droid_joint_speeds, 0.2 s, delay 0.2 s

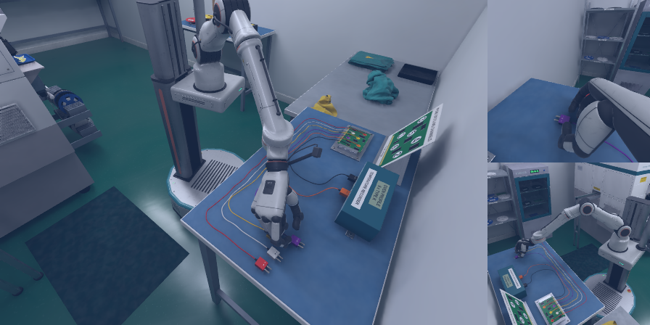R joints 43 52 78 -81 21 134, 658 -601 23, 54 -12 -84, -22 -98 -1, 14, tips 24 42 154, 24 92 157, 9 61 105, -14 57 94, -31 55 84. Torso joints 567. Base. Camera 628 -949 615, -25 67 -70, 92 39 3

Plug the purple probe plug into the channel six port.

[-0.01, 0.05, -0.02, -0.09, 0.00, 0.10, 0.93, -0.001, 0.016, 0.001, 0.000, -0.017, 0.001, 0.000, 0.000, 0.000, 0.000, 0.000, 0.000, 0.000, 0.000, 0.000, 0.000, 0.000, 0.000, 0.00]
